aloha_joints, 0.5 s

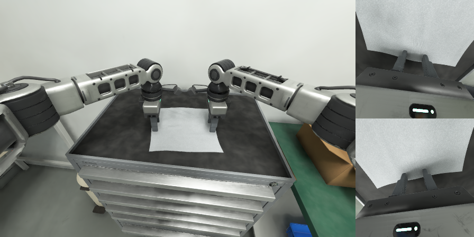R joints 81 15 -84 59 80 -88 -49, 562 -101 607, 0 0 -100, 100 3 0, 41. L joints 82 18 -86 62 82 -88 -44, 555 111 607, 0 0 -100, -100 -4 0, 40. Torso joints 483. Base. Head 3 40. Camera 122 5 1000, 77 4 -64, 5 -100 0
[1.427, 0.317, -1.504, 1.086, 1.440, -1.527, -0.766, 0.37, 1.409, 0.270, -1.464, 1.025, 1.402, -1.544, -0.856, 0.37, 0.483, 0.000, 0.000, 0.000, 0.052, 0.699]

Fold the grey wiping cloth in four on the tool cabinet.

[1.426, 0.321, -1.504, 1.097, 1.438, -1.527, -0.760, 0.29, 1.408, 0.269, -1.462, 1.021, 1.404, -1.546, -0.860, 0.30, 0.482, 0.000, 0.000, 0.000, 0.053, 0.702]
